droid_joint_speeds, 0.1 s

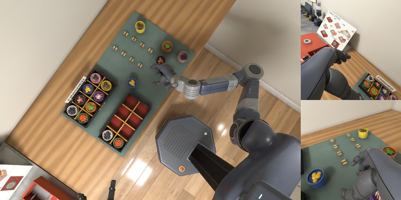R joints 70 63 -91 118 25 -68 109, 527 -225 95, 45 46 -77, 71 -71 -1, 40, tips 15 9 124, 15 84 125, 7 43 74, -10 40 66, -21 40 59. L joints 68 102 -32 120 75 -105 123, 435 245 412, 66 -45 -60, -53 -84 4, 96, tips 15 12 123, 21 -106 124, 4 -106 125, -13 -107 122, -28 -104 102. Torso joints 543. Camera 450 -70 1060, 2 -5 -100, -82 -57 1

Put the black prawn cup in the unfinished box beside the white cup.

[0.56, 0.18, -0.03, -0.35, 0.51, 0.69, -0.63, 0.58, 0.000, 0.000, 0.000, 0.000, 0.000, 0.000, 0.000, 0.000, 0.000, 0.000, 0.000, 0.000, 0.000, 0.000, 0.000, 0.00, 0.01, 0.00, -0.01, 0.00, 0.00, 0.00, 0.00, 0.000, 0.000, 0.000, 0.000, 0.000, 0.000, 0.000, 0.000, 0.000, 0.000, 0.000, 0.000, 0.000, 0.000, 0.000, -0.002]
